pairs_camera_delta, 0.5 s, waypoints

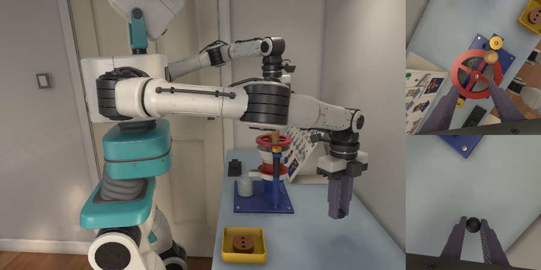R 374 212 735, 6 96 27, 92 -16 35, 28. L 239 -35 924, 6 96 27, -85 19 -50, 61. Base. Camera 495, -6 -96 -27

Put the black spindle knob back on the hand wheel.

R: position x=-4 y=-76 z=+18 rotation rx=-3.7 ry=-56.6 rz=-15.5 grip=-28 | L: position x=-11 y=-70 z=+94 rotation rx=-0.7 ry=-12.1 rz=-3.2 grip=+29
